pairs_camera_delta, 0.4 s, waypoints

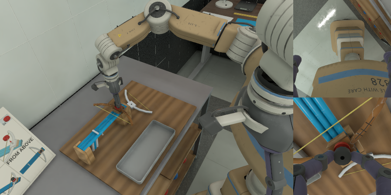R -132 24 963, 6 70 71, -33 -66 68, 21, tips 0 -19 145, 0 19 146. L 156 104 353, 5 70 71, -27 -67 69, 126, tips 0 75 146, 0 -74 147. Base. Camera 848, -5 -70 -71

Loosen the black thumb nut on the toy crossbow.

R: position x=+0 y=-1 z=-1 rotation rx=-0.3 ry=-1.7 rz=-1.8 grip=+8 thumb thumb_x=+0 thumb_y=-4 thumb_z=+1 index index_x=+0 index_y=+4 index_z=+1 | L: position x=+0 y=+0 z=+0 rotation rx=+0.1 ry=+0.0 rz=+0.0 | base forward=+0 left=+0 turn_left=+0.0
